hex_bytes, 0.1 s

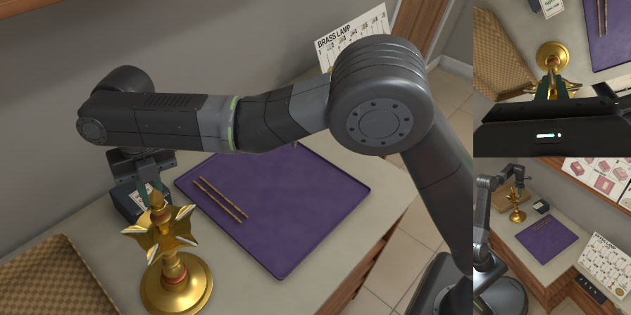R -156 570 439, 6 99 -13, 90 0 44, 15. Base. Camera 835, 1 72 69, 100 -1 0

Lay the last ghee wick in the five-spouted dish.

7F482E77A7F781781CA33800800800
